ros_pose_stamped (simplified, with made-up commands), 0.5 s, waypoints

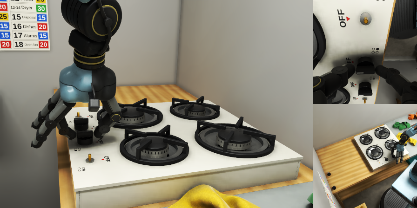R 391 -137 93, 8 31 -95, -93 37 4, 38, tips 0 -31 175, 30 103 173, 0 31 178, -30 106 171. Camera 110 -737 365, 60 74 -30, 78 -62 4
pose: {position: {x: 0.3913, y: -0.1366, z: 0.0931}, orientation: {x: -0.549, y: 0.820, z: 0.107, w: 0.120}}
gripper: {position: 0.0384}
thumb: {thumb_x: 0.0000, thumb_y: -0.0311, thumb_z: 0.1749}
index: {index_x: 0.0303, index_y: 0.1030, index_z: 0.1730}
middle: {middle_x: 0.0000, middle_y: 0.0306, middle_z: 0.1783}
ring: {ring_x: -0.0303, ring_y: 0.1063, ring_z: 0.1714}

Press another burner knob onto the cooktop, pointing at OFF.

pose: {position: {x: 0.3910, y: -0.1367, z: 0.1044}, orientation: {x: -0.548, y: 0.821, z: 0.107, w: 0.120}}
gripper: {position: 0.0459}
thumb: {thumb_x: 0.0000, thumb_y: -0.0357, thumb_z: 0.1757}
index: {index_x: 0.0303, index_y: 0.1239, index_z: 0.1580}
middle: {middle_x: 0.0000, middle_y: 0.0337, middle_z: 0.1782}
ring: {ring_x: -0.0303, ring_y: 0.1201, ring_z: 0.1611}
